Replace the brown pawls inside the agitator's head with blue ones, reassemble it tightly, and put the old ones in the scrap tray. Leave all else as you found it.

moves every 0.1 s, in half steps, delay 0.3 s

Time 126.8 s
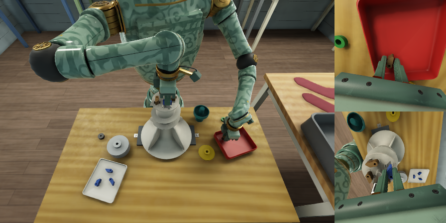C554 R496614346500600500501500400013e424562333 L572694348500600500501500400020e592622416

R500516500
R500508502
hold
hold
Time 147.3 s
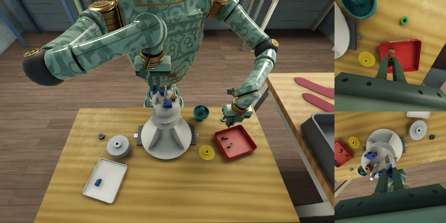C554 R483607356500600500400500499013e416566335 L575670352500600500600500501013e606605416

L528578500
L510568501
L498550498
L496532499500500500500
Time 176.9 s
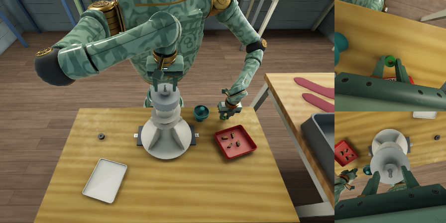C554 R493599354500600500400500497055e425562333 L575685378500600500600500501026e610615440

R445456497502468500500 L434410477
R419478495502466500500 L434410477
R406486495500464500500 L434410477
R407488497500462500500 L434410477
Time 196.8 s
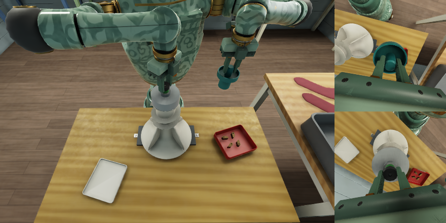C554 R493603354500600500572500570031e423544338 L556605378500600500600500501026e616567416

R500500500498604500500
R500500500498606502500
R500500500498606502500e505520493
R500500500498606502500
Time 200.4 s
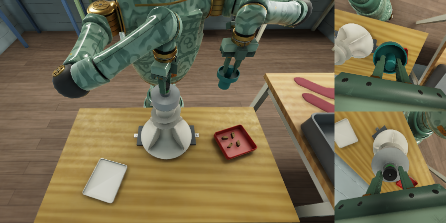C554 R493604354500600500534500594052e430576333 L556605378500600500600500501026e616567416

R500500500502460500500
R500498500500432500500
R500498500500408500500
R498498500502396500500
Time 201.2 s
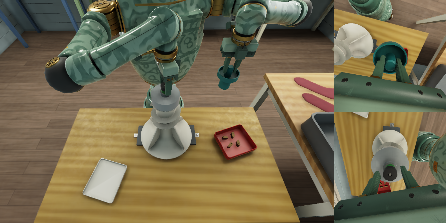C554 R493604354500600500450500586052e427569333 L556605378500600500600500501026e616567416

R500500500500392500500
R500498500500392500500
R500498500502394500500
R498498500502394500500
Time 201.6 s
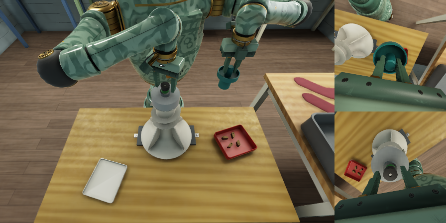C554 R493604354500600500401500513052e426564333 L556605378500600500600500501026e616567416

R498498500502392500500
R500498502502392500500
R500498502502392498500
R500500500502392498500
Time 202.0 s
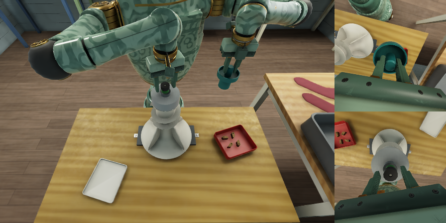C554 R493604354499600500416500445052e425558334 L556605378500600500600500501026e616567416

R498500500500392500500
R498498500500392500500
R500498502502392500500
R500500500502392500500
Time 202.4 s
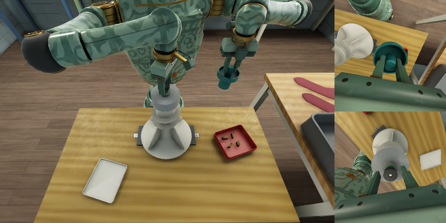C554 R493604354500600500482500402052e424553335 L556605378500600500600500501026e616567416

R500498500502392500500
R500498500502392500500
R500498502502392500500
R498500502500392500500
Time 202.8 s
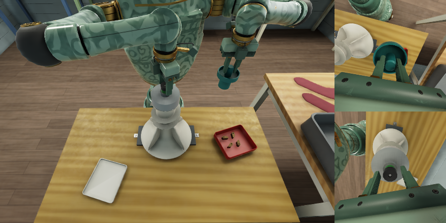C554 R493604354500600500567500426052e423549336 L556605378500600500600500501026e616567416

R498500500500394500500
R500498500502394500500
R500498500502392500500
R498500502502402500500
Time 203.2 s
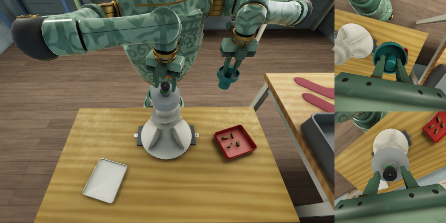C554 R493604354500600500599500487052e423546337 L556605378500600500600500501026e616567416

R500500502500418500500
R500498500500446500500
R500498500500476500500
hold
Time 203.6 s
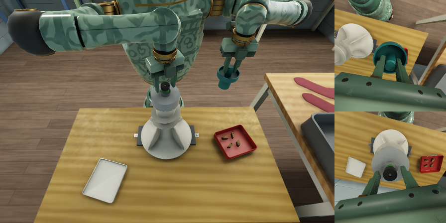C554 R493604354500600500583500556052e423544337 L556605378500600500600500501026e616567416

R498500502500500500500
R498500502500500500460
R500498500500500500460
R500498500500500500460
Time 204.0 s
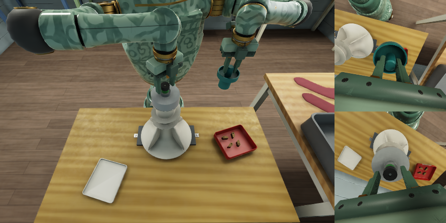C554 R493604354500600500576500565052e423543338 L556605378500600500600500501026e616567416

R500498500500500500490
R500498500500516500490
R500498500500540500490
R500498500500568500500
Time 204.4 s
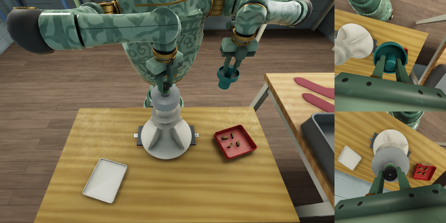C554 R493604354500600500576500565031e423544338 L556605378500600500600500501026e616567416

R500498500498590500500
R500498500498602500500
R500498500498606500500
R500498500498606500500
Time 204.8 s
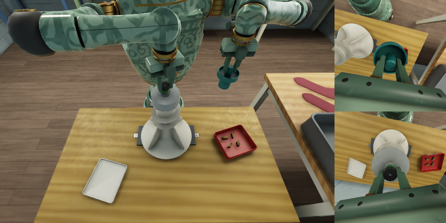C554 R493604354500600500599500513031e423545337 L556605378500600500600500501026e616567416

R500498500498608500500
R500498500498608502500e505520493
R500498500496606503500
R500498500496606503500
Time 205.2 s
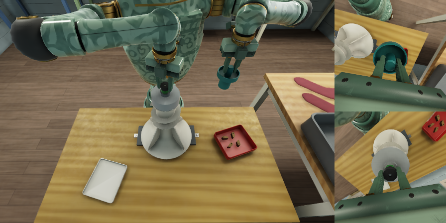C554 R493604354501600501584500446031e423548336 L556605378500600500600500501026e616567416

R500498500498608502500
R500498500498608502500
R500498500499606504500
R500498500499606504500
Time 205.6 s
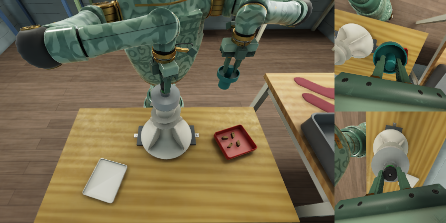C554 R493604354501600501519500402031e423553335 L556605378500600500600500501026e616567416

R500498500499606504500
R500500500499608504500
R500500500499608504500
R500500500499608504500
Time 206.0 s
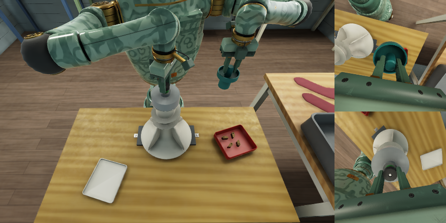C554 R493604354501600500443501418031e423557334 L556605378500600500600500501026e616567416

R500500502499606504500
R500500502499606504500
R500500502501608504500
R500500502501608504500
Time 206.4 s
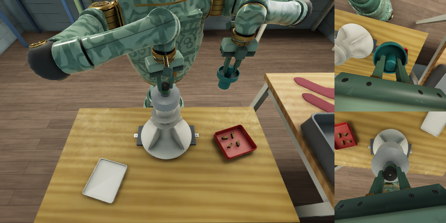C554 R493604354502600500401502484031e424561333 L556605378500600500600500501026e616567416

R500500502501606504500
R500500502501608504500e518526498
R500500502501610504500
R500500502500604502500
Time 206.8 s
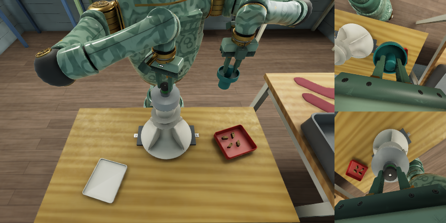C554 R493604354501600499425502566031e425566333 L556605378500600500600500501026e616567416

R500500502502588502500
R500500502502564500500
R500500502500536500500
R498500502
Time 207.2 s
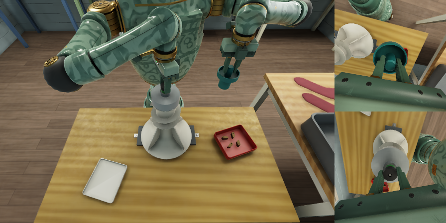C554 R493604354500600500479500598033e428571332 L557605378500600500600500501026e616567416

hold
hold
R498500502500508502520
hold
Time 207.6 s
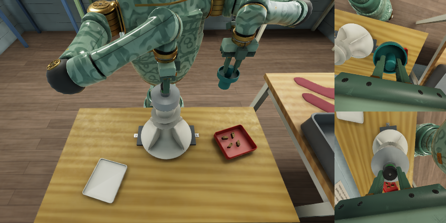C554 R493604354500600500486500599032e428571332 L557605378500600500600500501026e616567416

R498498502500506500500
R500498500
R500488500 L491492495
R500470502 L474480487
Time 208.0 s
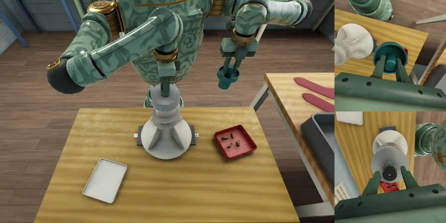C554 R493604354500600500489500599052e428572332 L556605378500600500600500501026e616567416

R486454490 L453466478
R464450471 L433454469
R441456454 L420444461e436450432
R425470442 L415440457e426450433
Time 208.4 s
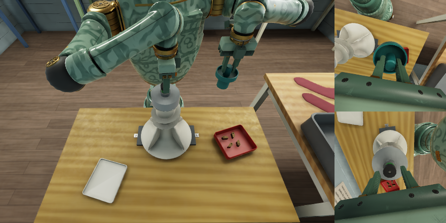C554 R492598353500600500490500599052e427568333 L551601376500600500600500501026e612562410

R420480434 L413440457e421448440
R418486433500500500500 L413442457
R418490433 L413446455
R418498433 L409450456498500500500e410462460
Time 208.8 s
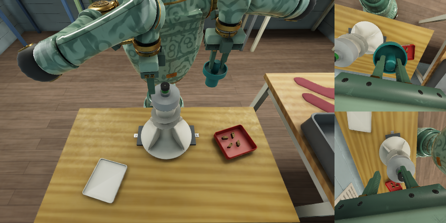C554 R476591339500600500489500599052e410562337 L531587366500600501600500501026e597551396

R418504433 L407456454e400470461
R418510433 L405464453e397476468
R420514434 L405470453e393482474
R425516438 L409474454e392488481
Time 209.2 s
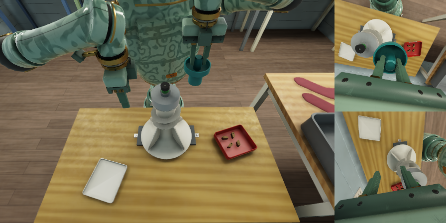C554 R458591324500600500489500599052e394560344 L511577356500600501600500501026e576542387

R436514446 L426488464
R454512460 L455512478
R475506477 L483522490
R491502491 L497512496
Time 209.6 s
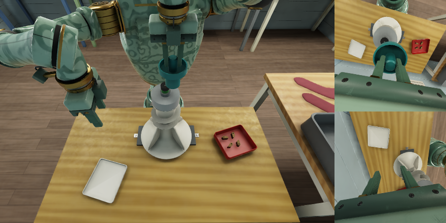C554 R444594313500600500490500599052e386561350 L495573348500600501600500501026e554539383

hold
R500498502500500500500 L500498502
hold
hold
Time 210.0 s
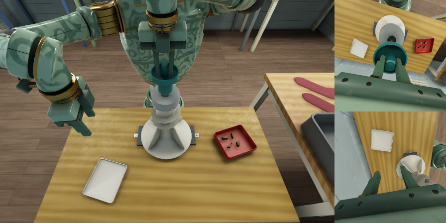C554 R441595309500600500489500599052e385561351 L492576346500600500600500501026e552541382

hold
hold
R502498502 L502498502
hold
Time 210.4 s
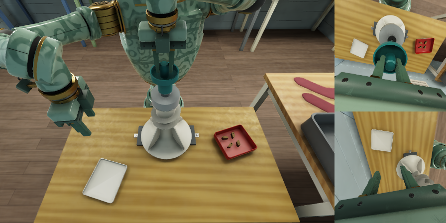C554 R441594310500600500489500599052e385561351 L492576346500600500600500501026e552541382

hold
hold
hold
L499502520
L497506539
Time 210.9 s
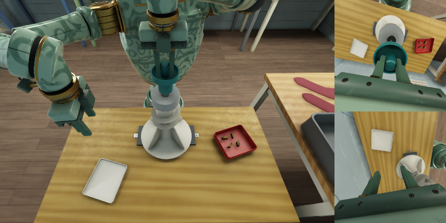C554 R441594310500600500489500599052e385561351 L493576346500600500600500501026e552541382

L498510543
L497514537
L497522523
L499528508
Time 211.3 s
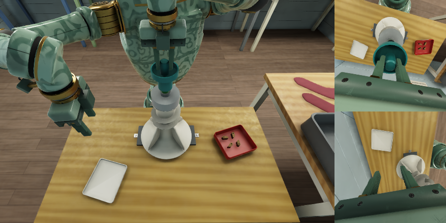C554 R441594310500600500489500599052e385561351 L492578352500600500600500501026e556540382

L500532502e503528490
L502534500e505532489
L500528500
L500518502
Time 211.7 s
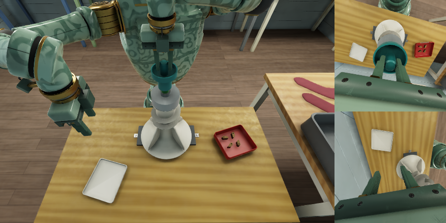C554 R441594310500600500489500599052e385561351 L492584355500600500600500501026e557544381

L500510502
L500508502
hold
hold
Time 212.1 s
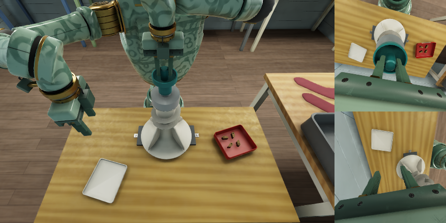C554 R441594310500600500489500599052e385561351 L492587355500600499600500501026e558547380

L500504498
L500502498
L502502498
hold
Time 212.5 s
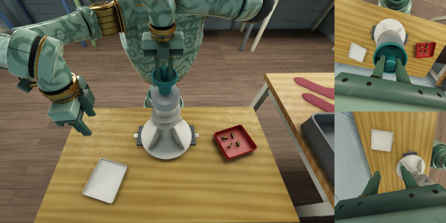C554 R441594310500600500489500599052e385561351 L492587355500600500600500501026e558547380

L504502501
L503498506
hold
L497498506
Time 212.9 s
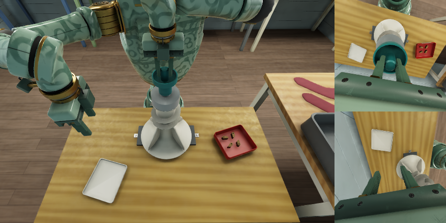C554 R441594309500600500489500599052e385561351 L492588355500600500600500501026e558547380

hold
L495498505
L494498503
L496498501
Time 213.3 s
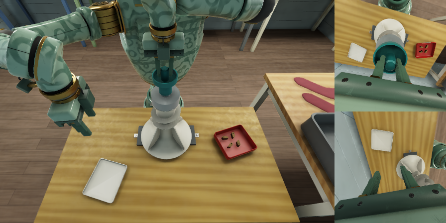C554 R441594309500600500489500599052e385561351 L492588355500600499600500501026e558547380

L498498498
L500498498
L502502502
L503504504
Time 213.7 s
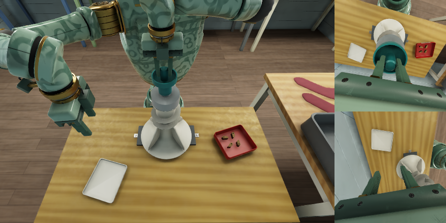C554 R441594310500600500489500599052e386561351 L492588355500600500600500501026e557547380

L501504504
hold
hold
hold
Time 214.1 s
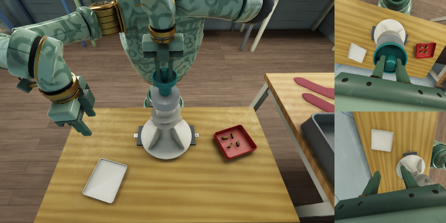C554 R441594310500600500489500599052e385561351 L492589355500600500600500501026e558547380

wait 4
L499506504
L499514504
L498518502
L499518504
L499524504
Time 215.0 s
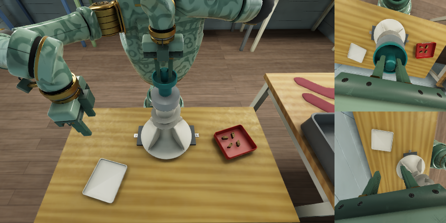C554 R441594309500600500489500599052e385561351 L492590355500600499600500501026e558548380

L497528505
L495530507
hold
hold
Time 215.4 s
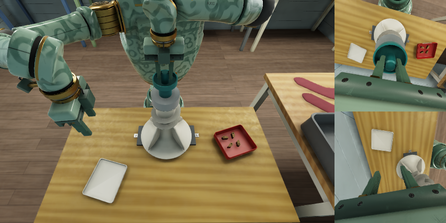C554 R441594309500600500489500599052e386561351 L492591354499600500600501501026e559549380

L495520507
L495512507e497514496
L495504507
L495496507
L495494507
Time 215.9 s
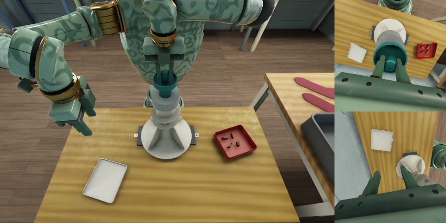C554 R441595310500600500489500599052e386561351 L492591354499600500600501501026e559550379

hold
hold
L495494507500500498521
hold
hold
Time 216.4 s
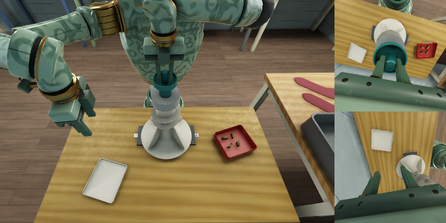C554 R441594309500600500489500599052e385561351 L492591354499600500600501501026e559550379

hold
L502490500
L502470500
L511448505
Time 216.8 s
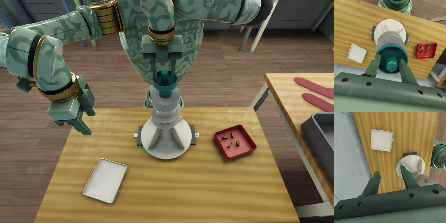C554 R441594310500600500490500599052e385561351 L491590355500600500600500501047e558549380

L530436510
L557446516
L584470525e578484526
L599490531e593502528
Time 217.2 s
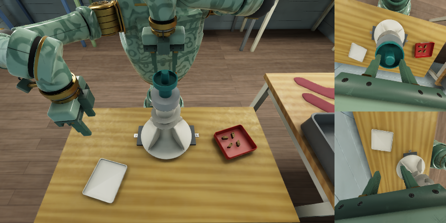C554 R441594310500600500489500599052e385561351 L494580356500600500600500501047e560541382

L599496531502500500500e593506534
L582496527e575504532
L559498520
L536500511
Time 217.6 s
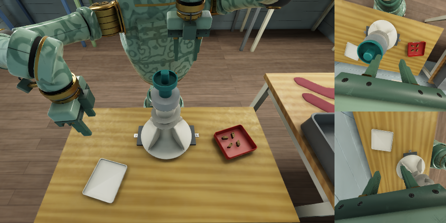C554 R441594309500600500489500599052e385561351 L516576362499600499600501501047e578540389

L515500506
L504500501
hold
hold
